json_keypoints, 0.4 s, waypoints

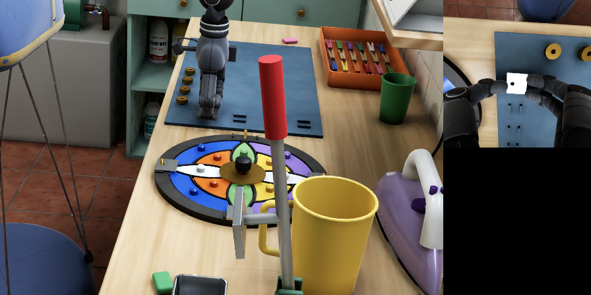R 615 -159 861, 0 0 -100, -12 99 0, 31, tips 0 -28 159, 15 25 160, -15 25 160. Base. Camera 869 -1579 1522, -14 88 -46, 98 19 7
{"arm": {"points": [615.2, -159.0, 980.9, 618.1, -184.5, 860.9, 611.9, -133.9, 860.9], "thumb": [0.0, -28.0, 158.7], "index": [15.2, 25.4, 160.1], "middle": [-15.2, 25.4, 160.2]}, "base": [0.0, 0.0, 0.000]}

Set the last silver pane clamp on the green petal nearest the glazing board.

{"arm": {"points": [615.3, -159.7, 1002.5, 617.4, -177.6, 882.5, 612.6, -141.8, 882.5], "thumb": [0.0, -21.9, 156.3], "index": [15.2, 20.9, 158.1], "middle": [-15.2, 20.8, 158.1]}}
